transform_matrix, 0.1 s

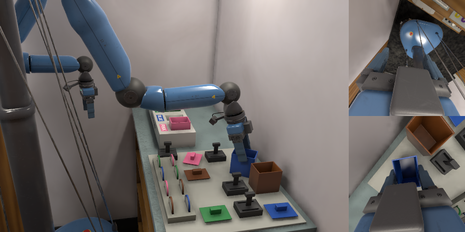R 572 -427 84, 22 -26 -94, -77 -64 -1, 59. L 165 209 64, 0 0 -100, 0 -100 0, 94. Base. Camera -62 -1143 617, 41 82 -40, 90 -44 2
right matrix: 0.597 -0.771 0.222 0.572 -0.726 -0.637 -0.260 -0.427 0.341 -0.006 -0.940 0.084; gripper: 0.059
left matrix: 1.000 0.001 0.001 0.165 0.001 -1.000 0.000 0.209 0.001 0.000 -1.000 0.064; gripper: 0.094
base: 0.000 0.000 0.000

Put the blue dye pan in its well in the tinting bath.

right matrix: 0.603 -0.765 0.224 0.571 -0.721 -0.644 -0.258 -0.425 0.341 -0.006 -0.940 0.106; gripper: 0.049
left matrix: 1.000 0.001 0.002 0.165 0.001 -1.000 0.000 0.209 0.002 0.000 -1.000 0.064
